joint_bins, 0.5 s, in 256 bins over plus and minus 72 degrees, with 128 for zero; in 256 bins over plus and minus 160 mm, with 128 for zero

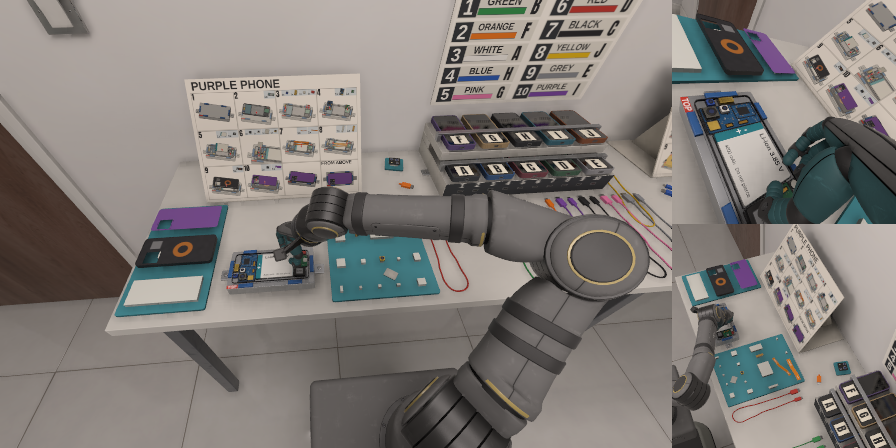R joints -123 -50 -75 125 -69 49 55, 385 219 50, -15 13 -98, 89 46 -8, 11, tips 15 23 91, 14 56 91, 6 36 62. Torso joints 385. Base. Head -5 48. Camera 18 152 556, 67 -6 -74, -9 -100 0

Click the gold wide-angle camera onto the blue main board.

148 95 125 109 163 160 12 35 128 128 128 128 128 128 128 128 128 128 128 128 128 128 128
